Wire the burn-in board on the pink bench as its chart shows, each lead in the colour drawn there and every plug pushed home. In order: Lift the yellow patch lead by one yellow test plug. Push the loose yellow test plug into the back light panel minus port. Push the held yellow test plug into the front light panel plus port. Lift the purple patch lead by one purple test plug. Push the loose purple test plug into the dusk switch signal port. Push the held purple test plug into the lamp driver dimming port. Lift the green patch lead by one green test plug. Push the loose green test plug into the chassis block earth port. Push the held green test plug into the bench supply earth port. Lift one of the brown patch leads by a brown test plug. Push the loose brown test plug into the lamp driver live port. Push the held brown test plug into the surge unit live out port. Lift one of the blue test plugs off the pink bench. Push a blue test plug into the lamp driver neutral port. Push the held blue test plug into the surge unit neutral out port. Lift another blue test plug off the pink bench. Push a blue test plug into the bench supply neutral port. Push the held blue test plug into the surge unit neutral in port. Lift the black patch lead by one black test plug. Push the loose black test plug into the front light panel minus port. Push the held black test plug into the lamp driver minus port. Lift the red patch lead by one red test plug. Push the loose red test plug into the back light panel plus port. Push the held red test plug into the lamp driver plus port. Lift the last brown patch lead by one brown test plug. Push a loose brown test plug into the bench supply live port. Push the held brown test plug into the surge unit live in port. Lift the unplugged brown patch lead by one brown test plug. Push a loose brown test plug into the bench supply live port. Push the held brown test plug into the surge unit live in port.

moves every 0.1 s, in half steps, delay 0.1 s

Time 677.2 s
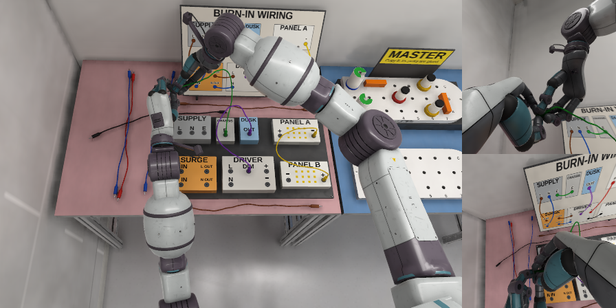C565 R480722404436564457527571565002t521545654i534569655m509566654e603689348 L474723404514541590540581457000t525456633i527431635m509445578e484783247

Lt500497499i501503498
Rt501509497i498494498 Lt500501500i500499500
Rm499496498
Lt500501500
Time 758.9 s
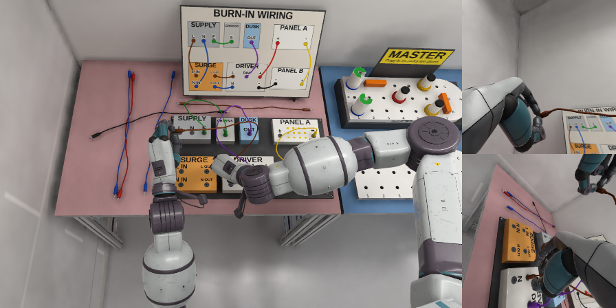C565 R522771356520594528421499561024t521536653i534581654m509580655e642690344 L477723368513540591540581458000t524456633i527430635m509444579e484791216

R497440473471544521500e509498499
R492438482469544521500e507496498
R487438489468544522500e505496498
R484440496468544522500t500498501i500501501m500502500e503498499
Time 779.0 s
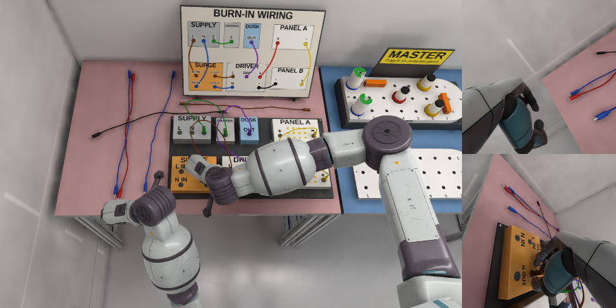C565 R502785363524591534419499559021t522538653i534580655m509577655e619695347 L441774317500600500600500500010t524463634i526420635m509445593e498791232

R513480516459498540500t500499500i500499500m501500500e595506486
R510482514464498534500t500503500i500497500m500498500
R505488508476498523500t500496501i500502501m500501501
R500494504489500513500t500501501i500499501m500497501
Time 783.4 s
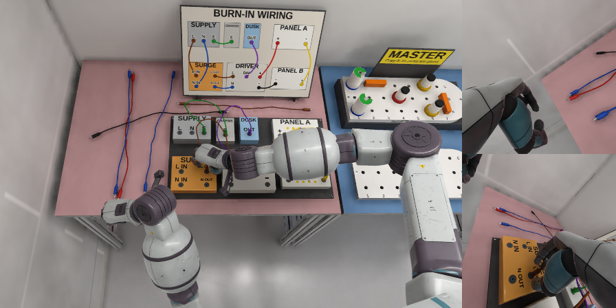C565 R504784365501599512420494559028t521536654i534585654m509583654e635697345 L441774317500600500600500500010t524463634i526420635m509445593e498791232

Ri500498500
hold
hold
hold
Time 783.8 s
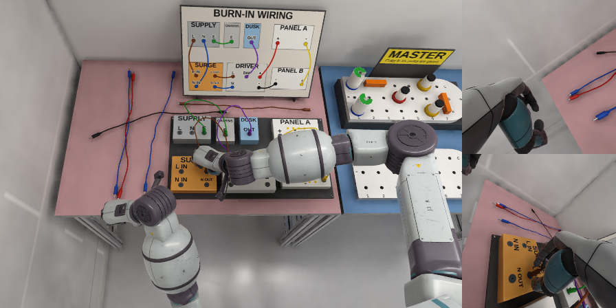C565 R503783365505598517420494559025t521535654i533580654m509581654e632697345 L441774317500600500600500500010t524463634i526420635m509445593e498791232

R499500497
R499500497501500498500
R498502495507500492500
R496502494516500485500
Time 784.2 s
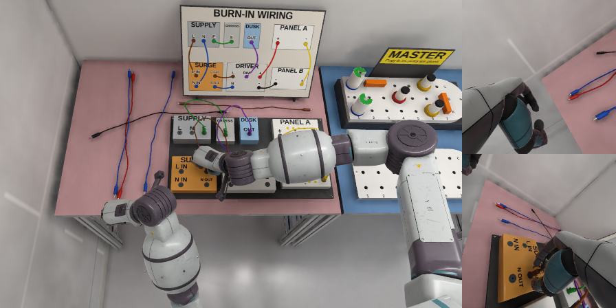C565 R503783365506598517420495559025t521535654i533580654m509581654e632697345 L441774317500600500600500500010t524463634i526420635m509445593e498791232

R493504489524500477500
R492504486528500472500
R492504486524502475500e431486507
R495504490518502479500t500503499i500499500m500498500
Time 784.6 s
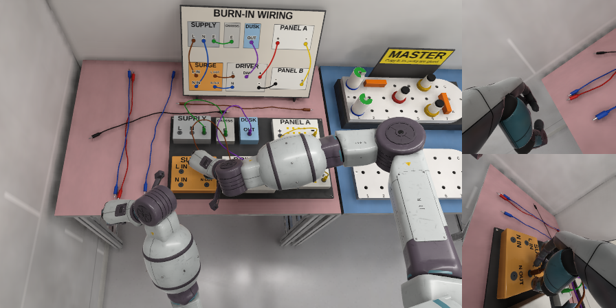C565 R503784364519593530419497559025t521536654i533580654m509581654e623696347 L441774317500600500600500500010t524463634i526420635m509445593e498791232

R499502497510500489500t500507499i500496500m500495500
R501502498504500495500i500495500m500495500
R502500501t500504500i500495500m500495500
Rt500503500i500495500m500495500
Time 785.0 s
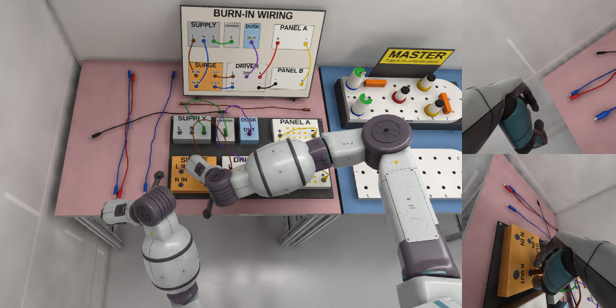C565 R503784363528588538419500559015t521541653i533577655m509577655e616694347 L441774317500600500600500500010t524463634i526420635m509445593e498791231

Rt500503500i500495500m500495500
Rt500503500i500495500m500495500
Rt500503500i500500499m500495500
Rt500504500i500501500m500499500
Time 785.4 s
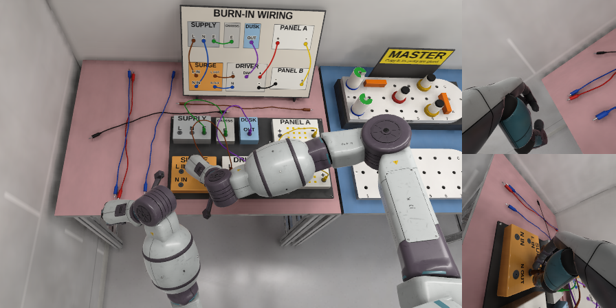C565 R503784363528588538419500559006t521544653i534571655m509571655e615694347 L441774317500600500600500500010t524463634i526420635m509445593e498791231

Rt501504498i499496499m499498498
Rt501511496i499492498m499494496
Rt502515495i498490497m499491496
Rt501514495m499493497
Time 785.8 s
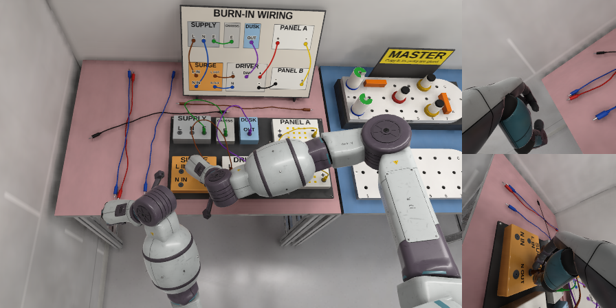C565 R503784363528588538419500559003t522547652i534571655m509569654e615694347 L441774317500600500600500500010t524463634i526420635m509445593e498791231

Ri498491497
Rt501514495i498490497
Rm500495498
hold
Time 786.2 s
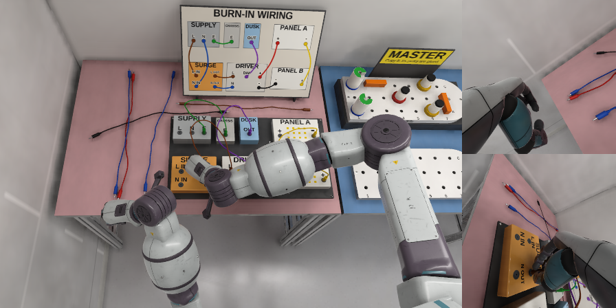C565 R503784363528588538419500559000t522548652i534571655m508567653e615694347 L441774317500600500600500500010t524463634i526420635m509445593e498791231

R502502501t501517494i498488495m500494497
R502510501t501519493i498487495m500493497
R502518501t502520492i497486494m500492496
R502526501i497486495
R502532501
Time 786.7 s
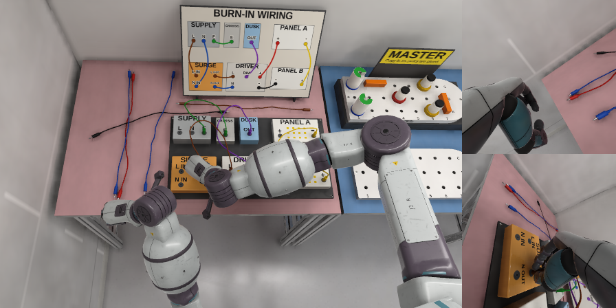C565 R502784363527588538419499559000t520549652i534569654m509566653e615695347 L441774316500600500600500500010t524463634i526420635m509445593e498791231

Rt504520493i497488496m499491496
R502524501
hold
Ri497490496m500493496
R504518501t505512496i498495498m500498498
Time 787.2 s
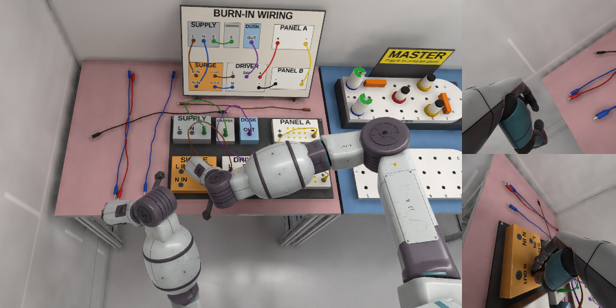C565 R502786363527588539419499559000t519549652i534568654m508564653e615696347 L441774316500600500600500500010t524463634i526420635m509445593e498791231

R504514501t503498500i500505500m501508501
R504512501t503488502i500509501m500511501
R501508503t502486502i501510501m501513502
R501502503t501488501i500513502m501512501
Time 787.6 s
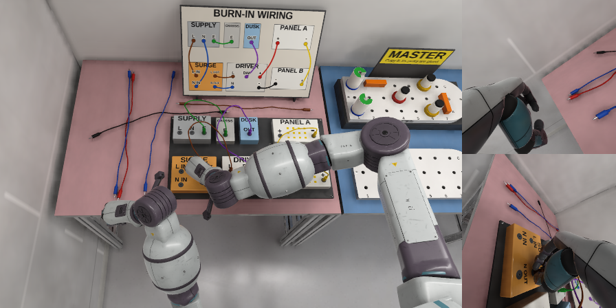C565 R503786363527588538419499559005t521545652i533570653m509572653e615697347 L441774316500600500600500500010t524463634i526420635m509445593e498791231

R501498503t500496500i501515502m500506501
R502496501i500513502
R500496500m500499500
Ri500500501
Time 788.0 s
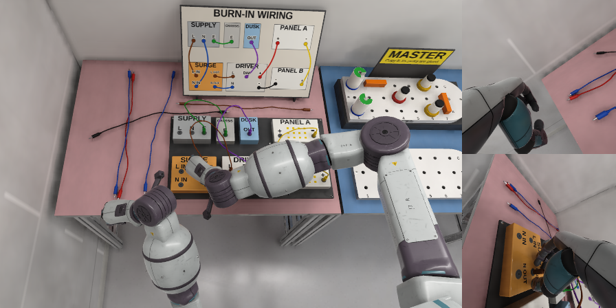C565 R503786363528588538419500559028t521535653i534584655m509582655e616696347 L441774317500600500600500500010t524463634i526420635m509445593e498791232

Ri500495500
Ri500494499
hold
hold
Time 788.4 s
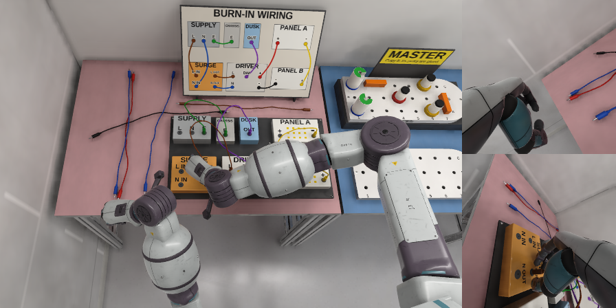C565 R503785363528588538419500559026t521535653i533582655m509581655e615696347 L441774317500600500600500500010t524463634i526420635m509445593e498791232

hold
R500498500e497492501
R501496498t500502500i500499500m500498500
Rt500505500i500495500m500495500
Rm500495500
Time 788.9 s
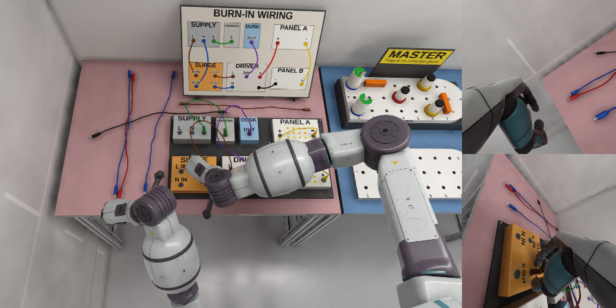C565 R503785363528588538419500559024t521536653i533580654m509580655e615695347 L441774317500600500600500500010t524463634i526420635m509445593e498791232

Rt500505500i500495500m500495500
Rt500505500i500495500m500495500
Rt500505500i500495500m500495500
Rt500505500i500495500m500494500
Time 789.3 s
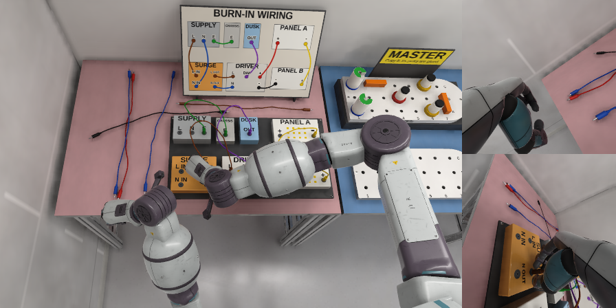C565 R503785363528588538419500559012t522542653i533574655m509574655e615695347 L441774317500600500600500500010t524463634i526420635m509445593e498791231

Rt500505500i500500499m500494500
Rt500505500i500501500m500500499
Rt500504498i500496499m499497498
Rt501510496i499492498m499494497
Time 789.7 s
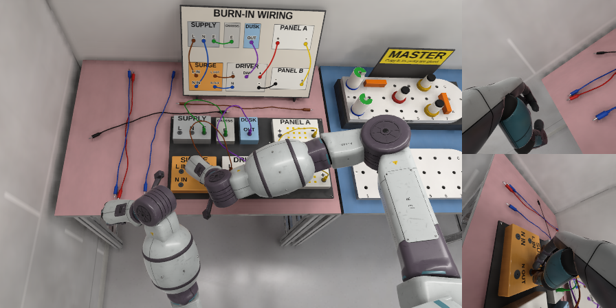C565 R503785363528588538419500559004t522546654i534572654m509570655e615695347 L441774317500600500600500500010t524463634i526420635m509445593e498791231

Rt501512495i498490497m499491496
Rm500493497
hold
Rm500495498
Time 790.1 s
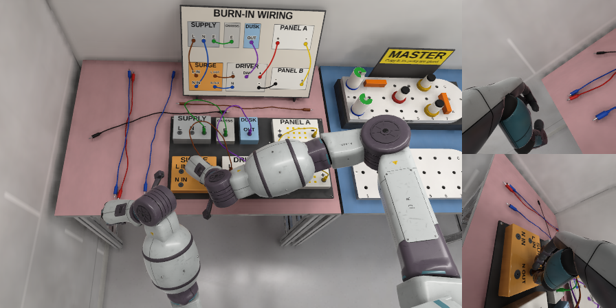C565 R503785363528588538419500559001t522548653i534571655m509567654e615695347 L441774317500600500600500500010t524463634i526420635m509445593e498791231

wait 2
R500506500
R500510500
R501514498t501513496
R503518499t501515495i498491497m499494497
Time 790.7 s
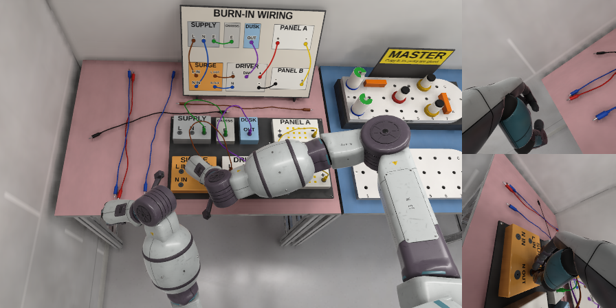C565 R503785363528588538419500559000t522548653i534570654m509567654e615695347 L441774317500600500600500500010t524463634i526420635m509445593e498791231

R502518501t502517494i498490497
Rt503517494m499493497
hold
hold
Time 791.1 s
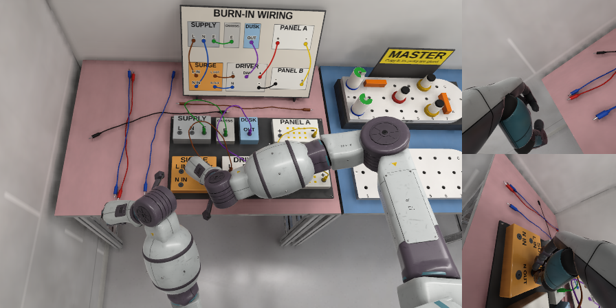C565 R503786363527588538419499559000t520549652i533569655m508567654e615696347 L441774316500600500600500500010t524463634i526420635m509445593e498791231

R502520501t504520493i498489496m500492496
R502526501t505522491i498488495m500491495
Rt504523491m500490495
hold
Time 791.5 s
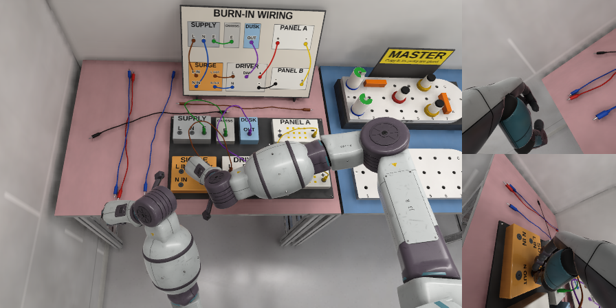C565 R502786363527588539419499559000t520548652i534568654m508566654e615696347 L441774316500600500600500500010t524463634i526420635m509445593e498791231

hold
hold
R502530501
R501534503
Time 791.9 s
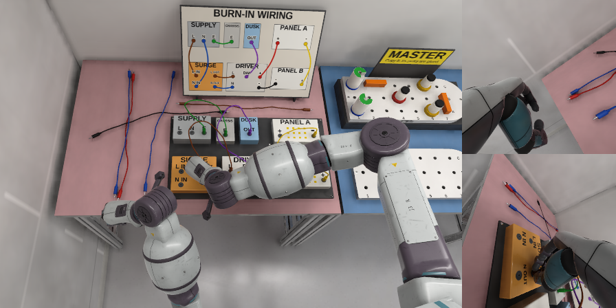C565 R502786363527588539420498559000t520548652i534568654m509566654e615697347 L441774316500600500600500500010t524463634i526420635m509445593e498791231

hold
hold
hold
hold
R502528501i498491497
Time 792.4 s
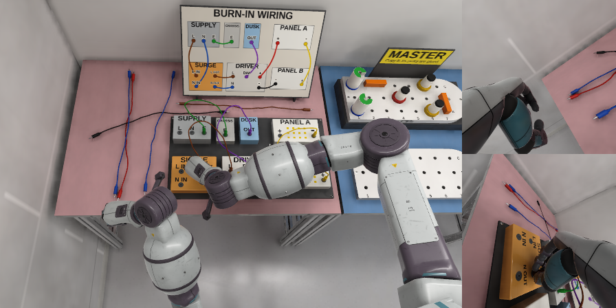C565 R502786363526588539420498559000t519547652i533567653m509566653e615697347 L441774316500600500600500500010t524463634i526420635m509445593e498791231

R502522501t504517494i498495498m499496497
R502516501t503503498i500503500m500504499e496496500
R502510501t502494501i500508501m500509501
R501506503t502492501i501508502m501510502
